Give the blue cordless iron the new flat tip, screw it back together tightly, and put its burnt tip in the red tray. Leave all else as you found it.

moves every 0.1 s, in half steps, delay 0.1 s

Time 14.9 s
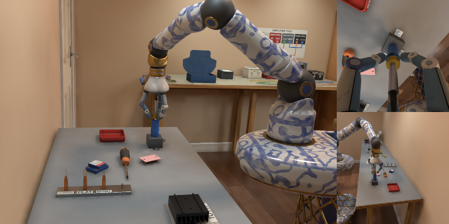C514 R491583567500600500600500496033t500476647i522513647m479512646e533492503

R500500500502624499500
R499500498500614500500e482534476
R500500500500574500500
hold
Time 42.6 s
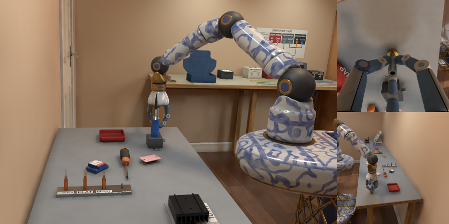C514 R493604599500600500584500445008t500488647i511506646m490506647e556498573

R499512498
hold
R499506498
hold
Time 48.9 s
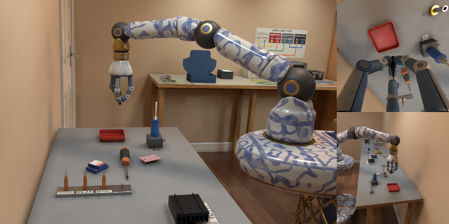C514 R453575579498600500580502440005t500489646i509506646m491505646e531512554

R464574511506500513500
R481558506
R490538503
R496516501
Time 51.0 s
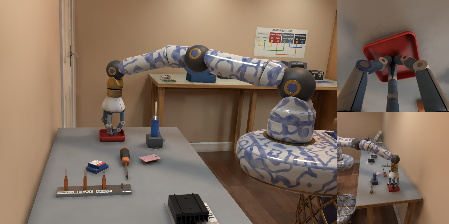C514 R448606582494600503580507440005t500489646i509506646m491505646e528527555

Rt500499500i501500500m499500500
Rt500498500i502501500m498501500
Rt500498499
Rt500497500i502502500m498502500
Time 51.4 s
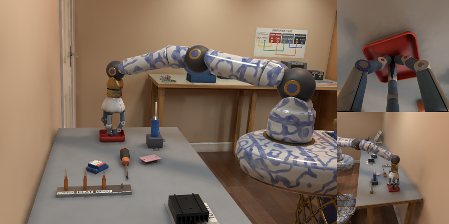C514 R448607582494600503580507440010t500487647i511506647m489506647e528528555

Rt500493500i506504500m494504500
Rm494504500
hold
Rt500498500
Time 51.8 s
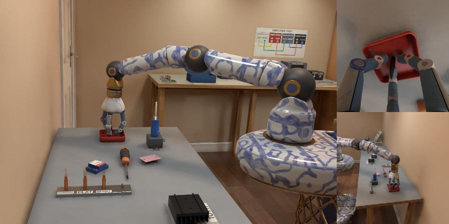C514 R448607582494600503580507440023t500480647i517510647m484510647e528528555

hold
Ri501500500
R500488500
R500470500
R499446498
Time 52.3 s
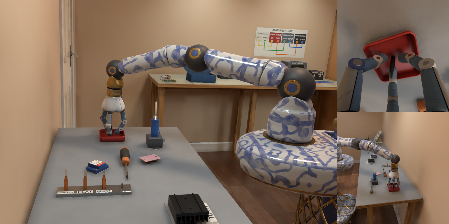C514 R448604582494600503580507440025t500480647i518510647m483510647e528526555

R501424496
R500422473499498496500
R501440435495494491500
R499464404495492489500
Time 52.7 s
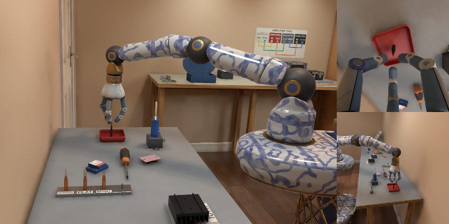C514 R448590575496600502581504441025t500480647i518510647m483510647e528519552

R500482393497492490500
R501492391498492494500
R501496391499490498500e504462472
R503496390500490500500
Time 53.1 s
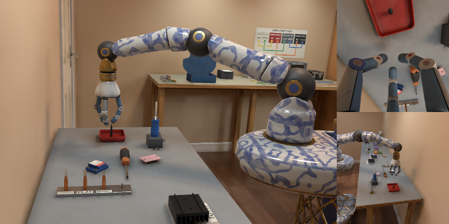C514 R448587553500600501584500447025t500480647i518510647m483510647e528511545

R501496389498492501500
R501496389498492501500
R501496391500492500500
R501494391500492500500
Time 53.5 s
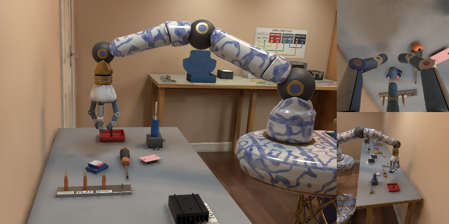C514 R448586530500600501588501452025t500480647i518510647m483510647e527505536

R501496389497490499500
R501496389497490499500
R501496391500492500500
R501496391500492500500
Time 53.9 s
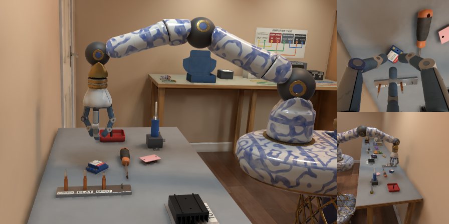C514 R448586507500600500591500457025t500480647i518510647m483510647e525505526

R501496391500492500500
R501498391498490501500
R501498391498490501500
R501498395500492500500
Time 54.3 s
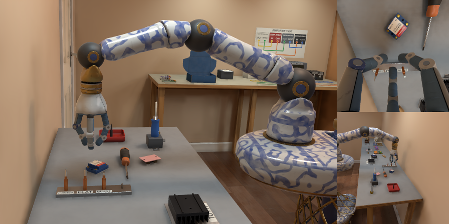C514 R448585484500600500593500464025t500480647i518510647m483510647e523508513

R501502403500494500500
R501508422500494500500
R500514448
R499514471
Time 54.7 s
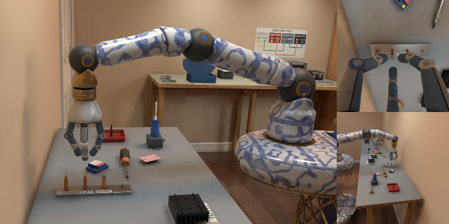C514 R449587467501600501595500467025t500480647i518510647m483510647e522515501

hold
hold
hold
hold
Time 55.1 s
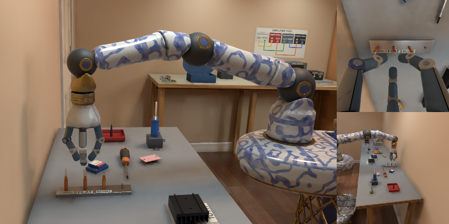C514 R448588466500600500595500467025t500480647i518510647m483510647e521516500

R502520499
R506544498500498500500
R504564499
R502570499
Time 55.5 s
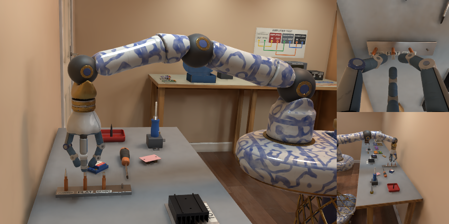C514 R449595466501600500595500468025t500480647i518510647m483510647e521518500

R500560500
R500540500
R500520500
hold
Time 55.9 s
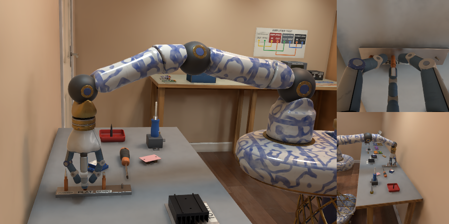C514 R449605466501600500595500468025t500480647i518510647m483510647e520522500

R500500500
hold
Rt500503500i497499500m502498500
Rt500505500i496498500m504497500
Rt500505500i496497500m504497500
Rt500505500i495497500m505498500
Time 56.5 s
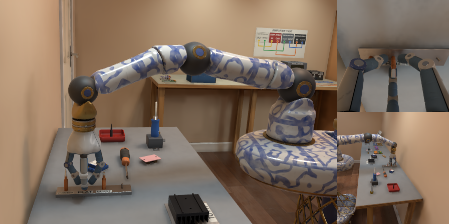C514 R449605466500600500595500468018t500483647i515509647m485508647e520522500

Rt500505500i495497500m505498500
Rt500505500i495497500m505497500
Rt500505500i495497500m505497500
Rt500501499i499499499m501499499
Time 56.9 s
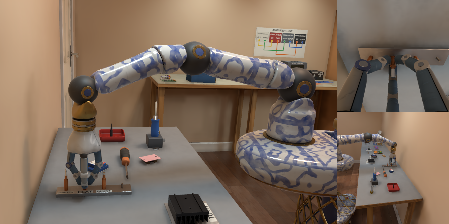C514 R449605465500600500595500468008t500489647i511506647m490506647e520522500

Rt500503498i494497497m505497497
Rt500507496i490495494m509495494
R500498500i491495495
R500486500t500506497
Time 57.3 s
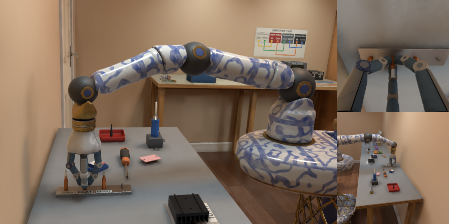C514 R449605465500600500595500468005t500490646i509505647m491505646e520522500

R500474500
R500462500
R501450502
R505432509500502500500
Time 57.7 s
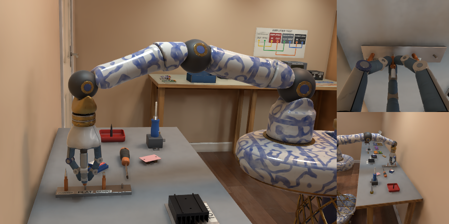C514 R449599465500600500595500468005t500490646i509505647m491505646e520519500

R508414518
R515406535500502500500
R521410552500504500500
R531424572499506498500e531424566
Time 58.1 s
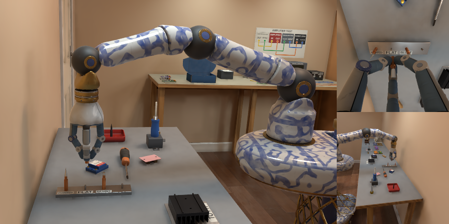C514 R451582471500600500594500467005t500490646i509505647m491505646e525505507

R538440587499508498500
R539454597499510498500
R541460598500510500500
R541462598499508498500
